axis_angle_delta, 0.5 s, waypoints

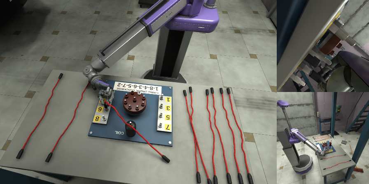R 697 -394 83, 99 12 -3, -12 99 1, 7, tips 10 38 120, 23 60 122, 5 59 124, -8 28 64, -17 31 56. Base. Camera 1114 -183 823, -57 -5 -82, -12 99 2

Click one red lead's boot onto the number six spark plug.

position: 0.2 -0.1 -1.1; rotation: -0.05 0.24 -0.97 3.9; gripper: 0.0; thumb: 1.4 4.6 -3.4; index: -0.4 -2.9 -1.3; middle: -0.1 -3.1 -2.0; ring: 0.0 0.0 -0.1; little: 0.1 0.0 0.2
base: 0.0 0.0 0.0
